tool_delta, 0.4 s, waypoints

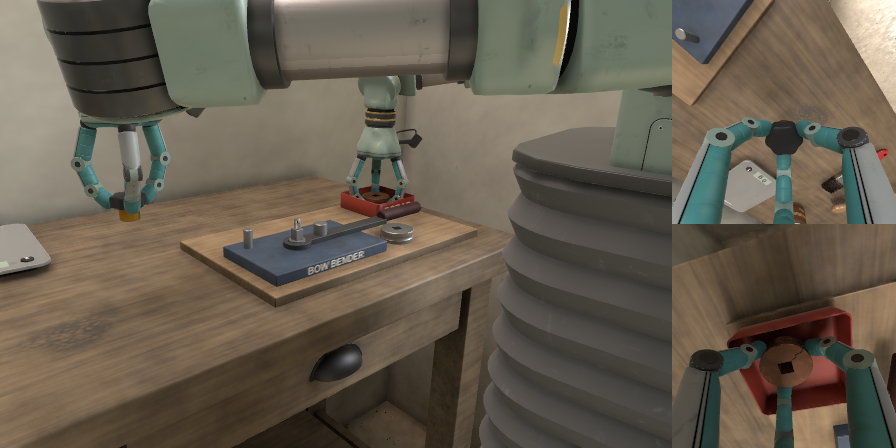R 90 298 1066, -1 100 0, -4 0 -100, 49, tips 0 -31 145, 30 17 146, -28 17 145. L -246 183 628, 0 100 0, 47 0 -88, 31, tips 0 23 145, 20 -12 145, -21 -12 146. Base. Camera 331, 1 32 95, 100 -3 0

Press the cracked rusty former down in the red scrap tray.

R500500501500500500503t500498500i502501500m498501500 L500500500500500500485t499470482i462520471m539523467 B500500500
